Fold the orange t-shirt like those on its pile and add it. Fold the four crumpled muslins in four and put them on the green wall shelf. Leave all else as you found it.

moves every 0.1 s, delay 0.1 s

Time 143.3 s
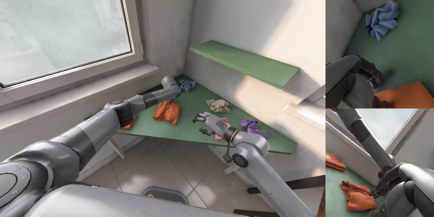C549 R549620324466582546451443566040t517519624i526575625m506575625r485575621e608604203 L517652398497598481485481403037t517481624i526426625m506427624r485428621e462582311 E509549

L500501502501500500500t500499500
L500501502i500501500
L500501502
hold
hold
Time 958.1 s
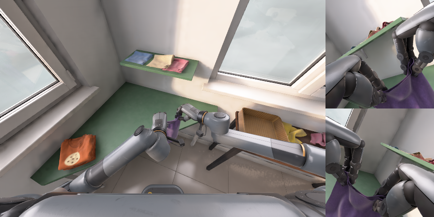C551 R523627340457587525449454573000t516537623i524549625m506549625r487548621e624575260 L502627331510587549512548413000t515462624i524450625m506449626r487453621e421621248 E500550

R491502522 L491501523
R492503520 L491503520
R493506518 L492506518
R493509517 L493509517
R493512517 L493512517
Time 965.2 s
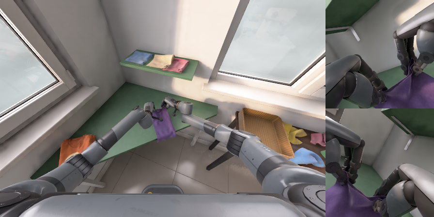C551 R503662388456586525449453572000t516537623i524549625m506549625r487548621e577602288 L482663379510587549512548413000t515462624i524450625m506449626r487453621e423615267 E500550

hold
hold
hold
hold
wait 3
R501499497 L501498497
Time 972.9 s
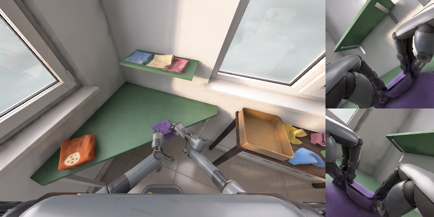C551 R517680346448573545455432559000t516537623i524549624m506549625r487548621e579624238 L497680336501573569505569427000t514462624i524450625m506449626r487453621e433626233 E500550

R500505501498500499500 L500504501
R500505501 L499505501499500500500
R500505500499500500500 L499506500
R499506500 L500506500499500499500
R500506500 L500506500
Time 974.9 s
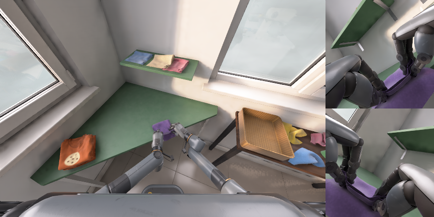C551 R517682347449574543455434560000t516537623i524549624m506549625r487548621e579624239 L497683337502574567506567426000t514462624i524451625m506449626r487453621e434626234 E500550

L499501503
R499501502 L499501503
R499501503 L499501504
R499501503 L498501504
R499502503 L498501505
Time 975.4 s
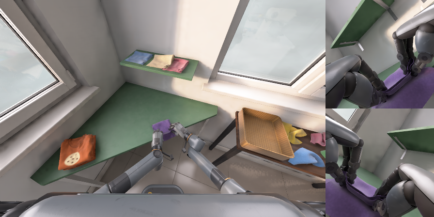C551 R517683348449574543455434560000t516537623i524549624m506549625r487548621e578624240 L496683338502574567506567426000t514462624i524451625m506449626r487453621e434626235 E500550

R499502503 L498500505
R499501503 L499500505
R499501503 L499501505
R499502503 L499501505
R499502503 L498501504
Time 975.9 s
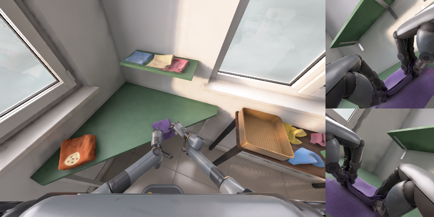C551 R516683349449574543455434560000t516537623i524549624m506549625r487548621e578624242 L495683340502574567506567426000t514462624i524451625m506449626r487453621e434626236 E500550

R499501503 L498501504
R498501503 L498501505
R498502503 L498501505
R499502503 L499501504
R499501503 L499501504
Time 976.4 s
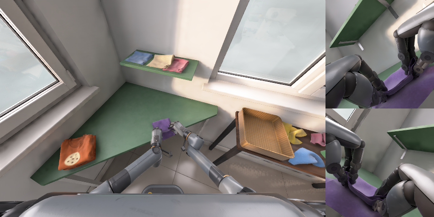C551 R516683350449574543455434560000t516537623i524549624m506549625r487548621e577624243 L494683342502574567506567426000t514462624i524451625m506449626r487453621e434626237 E500550

L499501504
R499502503 L498500505
hold
hold
hold
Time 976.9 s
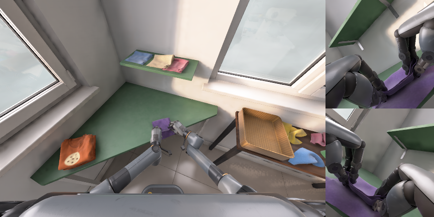C551 R515682351449574543455434560000t516537623i524549624m506549625r487548621e577624244 L494682344502574567506567426000t514462624i524451625m506449626r487453621e434626238 E500550

hold
R500498500501500500500 L501499499501500501500
R500495499502500501500 L501496498503500502500
R500493499503500501500 L501494497503500502500
R500492499503500501500 L502493496503500501500
R500491498503500502500 L502491495503500501500
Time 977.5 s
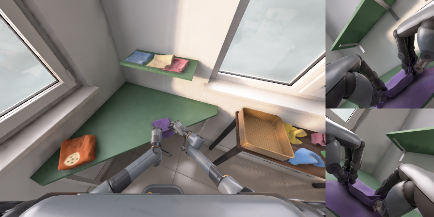C551 R516680351448572546456431558000t516537623i524549624m506549625r487548621e577624242 L494680342500571570505570429000t514462624i524451625m506449626r487453621e434626237 E500550

R501491497 L502491494502500501500
R501491496502500501500 L502491494502500501500
R501491494503500501500 L502492494502500501500
R502493494 L503493493502500501500
R503496494502500501500 L503495493502500501500
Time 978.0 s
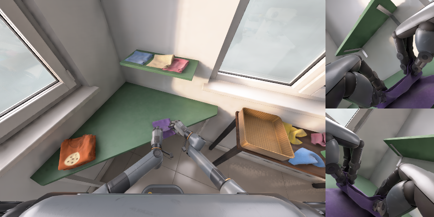C551 R516675348446569549457428555000t516537623i524549624m506549625r487548621e578624238 L496676339499569573503573431000t514462624i524451625m506449626r487453621e433626234 E500550

R503498494503500501500 L503498493503500501500
R502500494504500502500 L502500493504500501500
R502502494504500502500 L503502493504500502500
R502502493504500502500 L503502493504500502500
R503502494503500501500 L503502494504500501500
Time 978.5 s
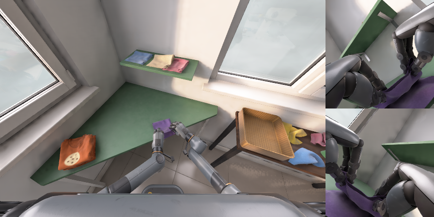C551 R517675345444564553460423550000t515537623i524549624m506549625r487548621e576625234 L497675336497564577501577436000t514462624i524451625m506449626r487453621e434626232 E500550

R502503494503500501500 L502502494503500501500
R501504495503500501500 L501503495503500501500
R501504496502500501500 L501504496502500501500
R501505497501500501500 L501505497502500501500
R501506497501500501500 L501507497
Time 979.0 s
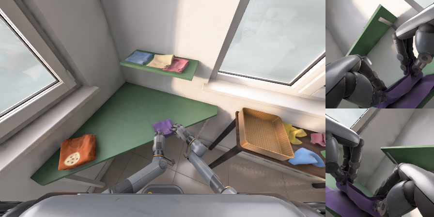C551 R518677343443560556461420546000t515537623i524549624m506549625r487548621e574625233 L498677333496560580499580440000t514462624i524451625m506449626r487453621e435626233 E500550

R501507497 L501507497501500500500
R501507498501500500500 L501507497501500501500
R500505499
L500502500500500500500
R500500500
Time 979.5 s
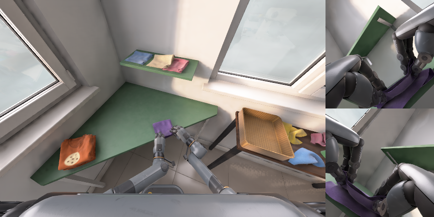C551 R519680342443559557462420545000t515537623i524549624m506549625r487548621e573626233 L498680332495559581499581441000t514462624i524451625m506449626r487453621e436626233 E500550

hold
hold
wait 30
R500501500501500500500 L500501499
R501502499 L500502498
R501502499 L500502498501500500500
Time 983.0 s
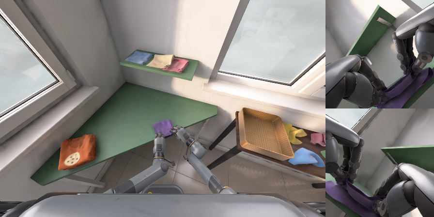C551 R519680342443559557462419545000t515537623i524549624m506549625r487548621e573626233 L498680332495559581499581441000t514462624i524451625m506449626r487453621e436626233 E500550

R501502498501499501500 L501502498
R501503498 L501503498
R501503499 L501503498501500500500
R500502499
R500501499 L500501499
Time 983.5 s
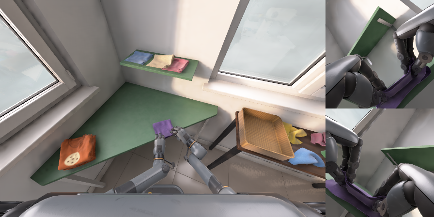C551 R519681341442558557462418544000t515537623i524549624m506549625r487548621e572626234 L498682331495558582499582442000t514462624i524451625m506449626r487453621e437626234 E500550

R501501499501500500500 L500501499
hold
hold
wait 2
R500500499t505528488m500490495 L501499500i499517492
R500499498500501500500t503518493i499493497m500499498r499507501 L501498499501500500500t505480491i499507497m500503496r499492501
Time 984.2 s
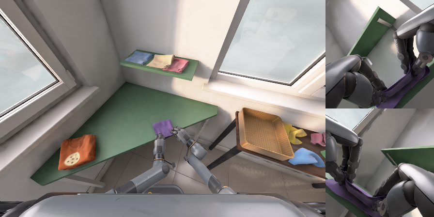C551 R519682341442557558462418543000t515537623i524549624m506549625r487548621e572626234 L499682331495558582499582442000t514462624i524451625m506449626r487453621e437626234 E500550

R500499498500501501500t502494500i501515502m500513501r498519502 L501498499t503506499i501486501m500487499r498476503
R500498497501500501500t501475501i503530501m500529500r497530502 L501498499501501501500t503523500i503473501m500475499r497469501
R500497497t501470501i503529500m500533501r497528499 L502497498502501501500t503529501i503469500m500474500
R500497497501500500500t500478500i502518499m500521499 L502496497t501524500i502478499m500483499r499489498
R501497496502500501500i501510499m500509499 L502496496501500500500t500511499i501489499m500490499r499493498
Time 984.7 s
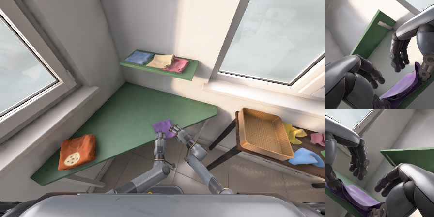C551 R519680339442556559463417542052t517512624i526578625m506582626r484581622e572626232 L500680330495555583498583444048t517486624i527420625m506422625r485422622e437626233 E500550

R502497494t500498500 L503497495501500501500i500497499
R502497494501500501500 L503498495502500501500i500499500
R502498494502500501500i500501500 L503499495
R502499494t500501500 L504500494502500501500
R502501494501500500500 L504500494e502500502
